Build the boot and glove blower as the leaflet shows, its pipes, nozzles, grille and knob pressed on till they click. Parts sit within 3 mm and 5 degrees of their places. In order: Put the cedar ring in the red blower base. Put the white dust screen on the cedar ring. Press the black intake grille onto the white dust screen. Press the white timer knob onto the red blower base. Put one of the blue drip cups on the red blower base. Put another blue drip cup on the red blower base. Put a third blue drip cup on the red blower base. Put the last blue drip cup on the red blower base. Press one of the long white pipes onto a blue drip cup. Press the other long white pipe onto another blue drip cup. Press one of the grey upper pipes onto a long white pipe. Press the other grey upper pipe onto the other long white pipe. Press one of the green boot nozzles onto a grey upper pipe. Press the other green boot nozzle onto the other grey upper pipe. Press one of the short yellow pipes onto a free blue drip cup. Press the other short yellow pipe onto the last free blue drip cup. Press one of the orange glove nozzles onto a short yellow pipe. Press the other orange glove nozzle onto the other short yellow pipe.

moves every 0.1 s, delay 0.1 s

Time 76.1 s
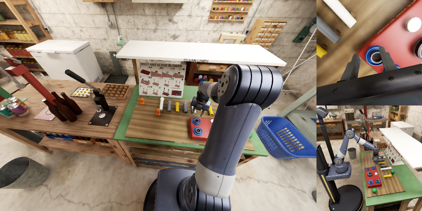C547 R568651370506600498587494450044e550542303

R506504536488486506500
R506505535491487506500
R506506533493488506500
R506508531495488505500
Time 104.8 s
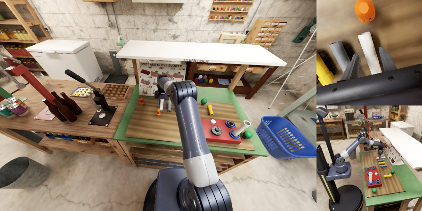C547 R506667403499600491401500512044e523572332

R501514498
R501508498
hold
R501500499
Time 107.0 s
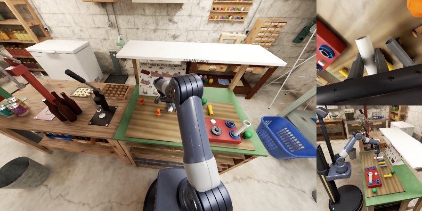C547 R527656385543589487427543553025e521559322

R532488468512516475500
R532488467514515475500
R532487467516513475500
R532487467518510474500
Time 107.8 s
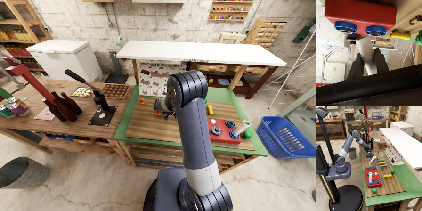C547 R556644355592539496490532594025e518551312

R529491468521496481500
R525495470520494484500
R517505479514495490500
R510512488508497495500
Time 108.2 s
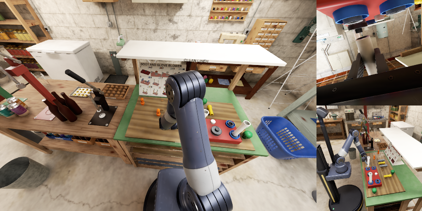C547 R567642342599512512488504599025e517552313

R505510494
hold
hold
hold
R501500500500499500500
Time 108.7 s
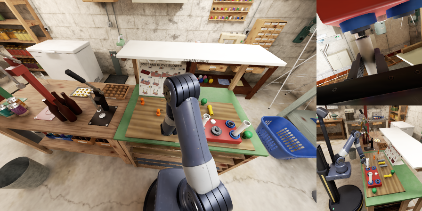C547 R569645340599509514486500599025e516556317

hold
R499502500500500500500
R498504500
R499505500
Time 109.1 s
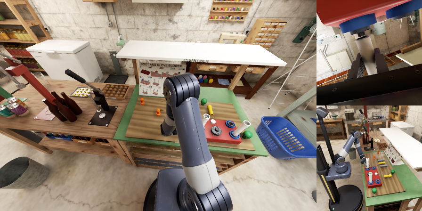C547 R569645340599509514486500599025e516557318

R501505499
R501505499
R501505499
R501506499
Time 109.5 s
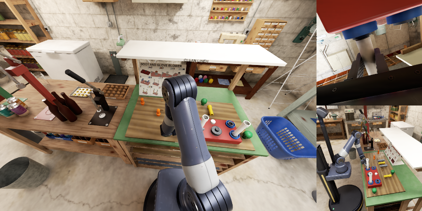C547 R568648340599509514486500599025e515559319

R501505500
R501503499
R500501499
hold
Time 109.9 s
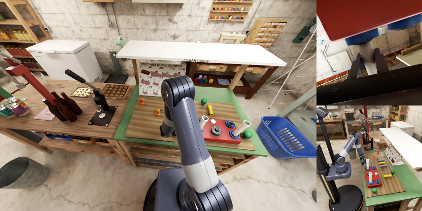C547 R568650340599509514486500599025e514561321

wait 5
R500500500
hold
hold
hold
R501504499
R501509499
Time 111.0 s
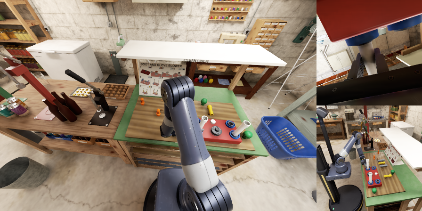C547 R568650341599509514486501599025e514561321

R500512499
R500511499
R501511499
hold
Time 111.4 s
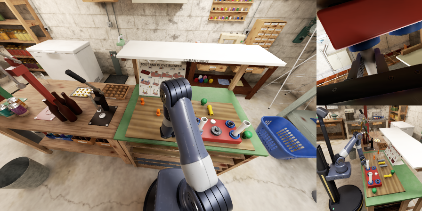C547 R568653341599507514486500599025e513564324

hold
R501504500
R500498500
R500497500
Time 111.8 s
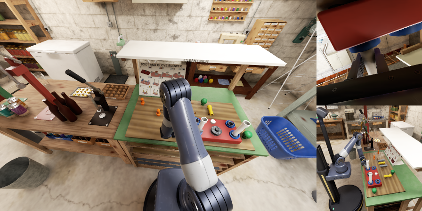C547 R568653341599507514486500599025e513564324

hold
hold
R500498499
R500499499500500500513
R500500499
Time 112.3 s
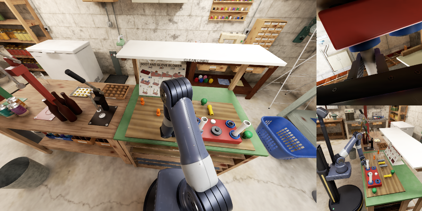C547 R568653340599509514486500599025e513563323

hold
R501500499
hold
hold
hold
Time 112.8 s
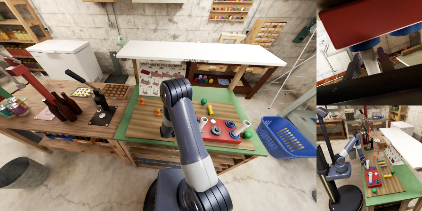C547 R568653340599509514486501599038e513563323

R484494496
R469489495501501501506
R469490502507506507500
R477496511513513514500
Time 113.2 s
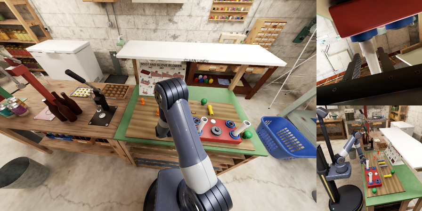C547 R560650340599510513488499599043e509561319

R487500517517517518500
R493503521518519520500
R498504523519519520500
R499504524519519520500
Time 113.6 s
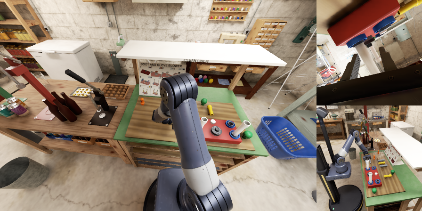C547 R554650348593536493517474595044e513555315

R500504524518519520500
R500504525518519520500
R501503527518519520500
R501503529518520520500
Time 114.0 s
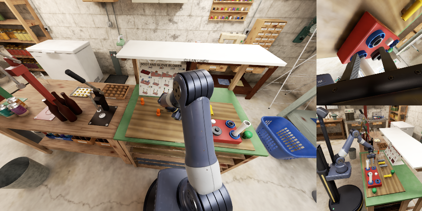C547 R554652359574565482553460575044e523551314

R501503530518520520500
R501502531518520520500
R501501531518520519500
R502501532517520519500
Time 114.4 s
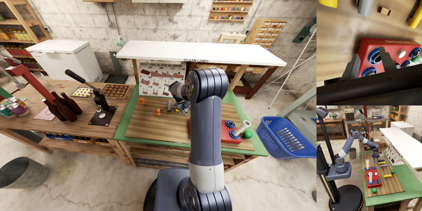C547 R554654372546588484583464543044e532550314

R503502533517521520500
R503503534516521520500
R503503533515520518500
R503505529513519516500
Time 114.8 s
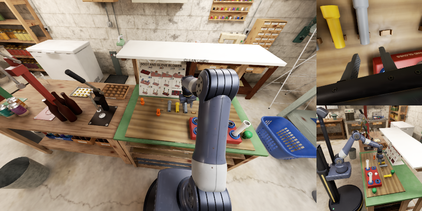C547 R555655386519598496598482511044e541551316

R503513520509513511500
R502519511505506506500
R500514504502502503500
hold
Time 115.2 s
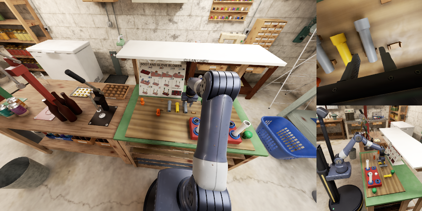C547 R556661396501600508599500489044e546555320

hold
hold
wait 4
R500509499
R500519501500501500500
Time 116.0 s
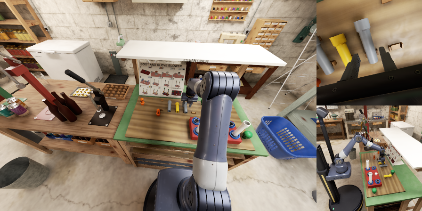C547 R556661396501600508599500489044e547555320

R500523501
R500521501
R501517500
R501511500
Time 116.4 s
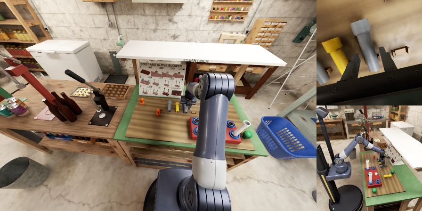C547 R556671396501600508599500488044e547560324

R500505500
hold
R500499499
R501498499501500500460
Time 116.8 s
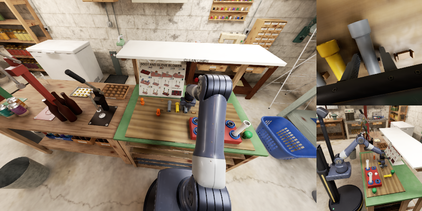C547 R556674397501600508599500488044e547562326

R501499499501500500460
R500499499500500500460
R500499499500500500466
R500499499500500500500
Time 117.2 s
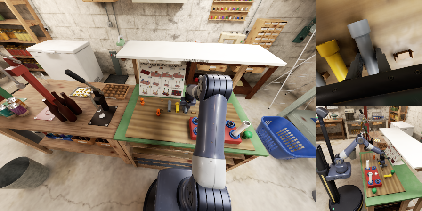C547 R556674397501600509599500488026e547561326

hold
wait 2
R501482498
R503465495500499502500
R513459483499497510500
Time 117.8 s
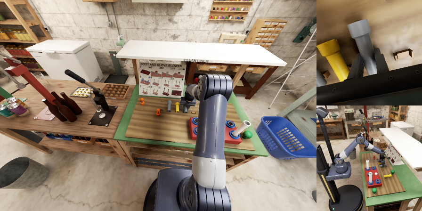C547 R556671396501600509599500488025e547560324

R524461472498494518500
R532461466502491524500
R534463464507490526500
R534465464513491526500
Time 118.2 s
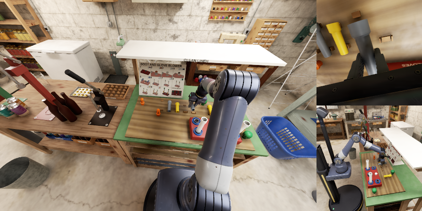C547 R563656388482598507598518494025e557551313

R535465465518491525500
R535466466523493521500
R534467468527495518500
R532468471529498514500
